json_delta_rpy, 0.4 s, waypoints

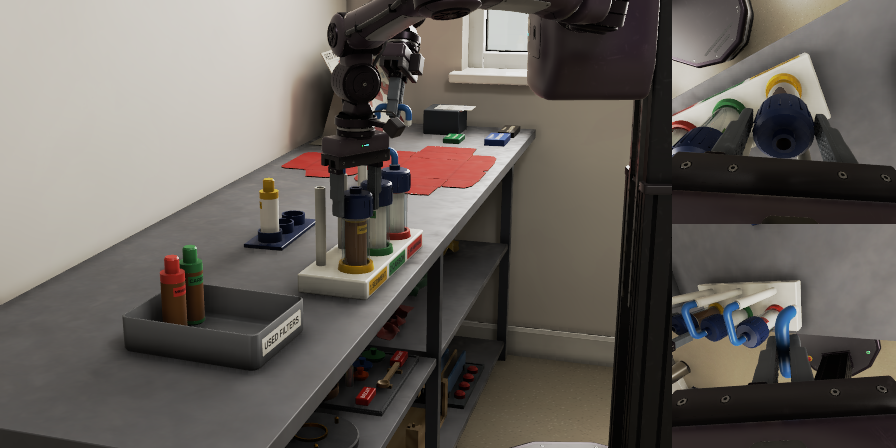R 380 -157 252, 12 39 -91, -27 -87 -41, 11. L 442 174 147, 0 0 -100, 73 68 0, 66. Base. Camera 375 1831 582, 6 -96 -27, -100 -6 -1

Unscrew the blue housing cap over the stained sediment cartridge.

{"right": {"position": {"x": 0.0, "y": -0.2, "z": 0.2}, "rotation": {"roll": -0.1, "pitch": 0.2, "yaw": -0.4}, "grip": 0.00}, "left": {"position": {"x": 0.4, "y": 0.2, "z": 0.6}, "rotation": {"roll": -0.1, "pitch": 0.2, "yaw": -51.6}}, "base": {"forward": 0.1, "left": -0.2, "turn_left": -0.1}}
